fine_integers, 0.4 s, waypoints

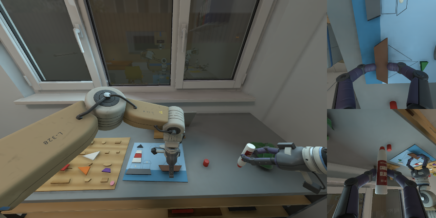R 440 -219 193, 50 48 -72, -68 73 1, 19, tips 0 -17 146, 0 18 146. L 416 62 23, 0 0 -100, 97 23 0, 22, tips 0 20 130, 0 -19 130. Base. Head 14 31. Camera 117 20 547, 82 21 -52, 25 -97 0
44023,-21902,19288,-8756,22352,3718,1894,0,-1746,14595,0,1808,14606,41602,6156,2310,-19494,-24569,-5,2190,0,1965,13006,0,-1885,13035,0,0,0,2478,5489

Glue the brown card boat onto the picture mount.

44027,-21847,19305,-8655,22340,3722,342,0,369,13685,0,-1276,13107,41602,6156,2110,-19488,-24566,-9,765,0,1667,12820,0,-1374,12830,1,0,-1,2470,5487
